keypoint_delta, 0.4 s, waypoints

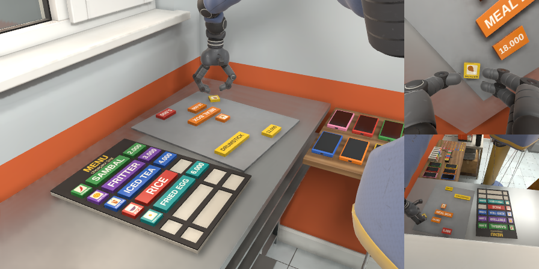R 48 611 1449, -1 100 -1, -98 -1 -21, 38, tips 0 -31 159, 15 29 160, -15 29 160. Base. Camera 661, 0 49 87, 100 0 0

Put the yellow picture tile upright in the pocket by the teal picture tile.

R499531497501501502501501502t500500500i500499500m500500500 B500500500
